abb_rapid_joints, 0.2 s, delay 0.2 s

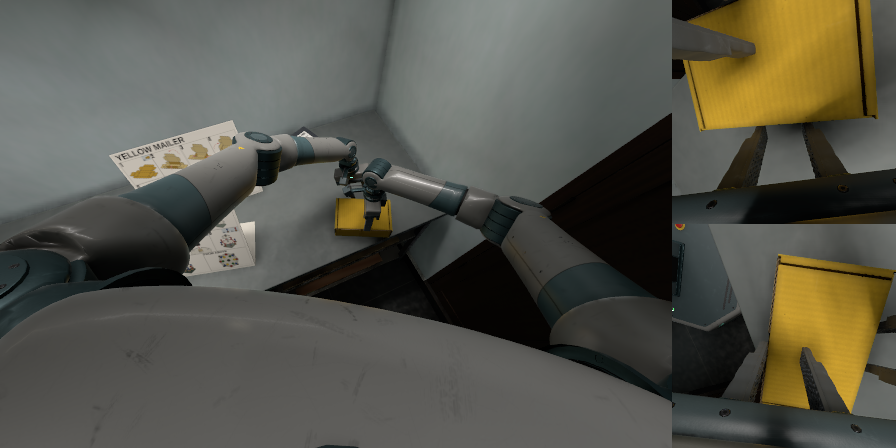R joints 52 15 -86 81 58 -81 -31, 535 -32 82, -8 -1 -100, 99 13 -8, 46. L joints 61 6 -102 41 102 -52 -145, 660 5 43, -8 -32 -94, -12 94 -31, 47. Torso joints 930. Base. Camera 119 11 874, 44 8 -90, 18 -98 0
T_ROB_R: MoveAbsJ [51.8,15.3,-85.6,80.8,58.1,-81.0,-30.7], vmax, fine, tool0;
T_ROB_R: g_MoveTo 45.6;
T_ROB_L: MoveAbsJ [60.6,5.9,-101.7,41.3,101.6,-51.8,-144.9], vmax, fine, tool0;
T_ROB_L: g_MoveTo 47.3;
Set_torso [930.0];
Set_base [0.0,0.0,0.0];

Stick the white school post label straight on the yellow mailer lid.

T_ROB_R: MoveAbsJ [58.2,21.1,-81.4,84.7,71.5,-83.0,-54.1], vmax, fine, tool0;
T_ROB_R: g_MoveTo 14.4;
T_ROB_L: MoveAbsJ [71.6,15.6,-109.7,65.4,88.3,-49.1,-118.0], vmax, fine, tool0;
T_ROB_L: g_MoveTo 44.4;
Set_base [0.2,0.0,0.0];
